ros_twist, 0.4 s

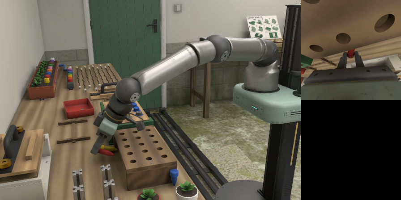R 815 251 41, 49 -16 -86, 31 95 0, 23. Camera 849 1090 486, -24 -91 -33, -96 26 -3

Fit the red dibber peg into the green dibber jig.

twist: {linear: {x: -0.001, y: 0.000, z: 0.124}, angular: {x: 0.01, y: -0.26, z: -0.39}}
gripper: {position: 0.017}
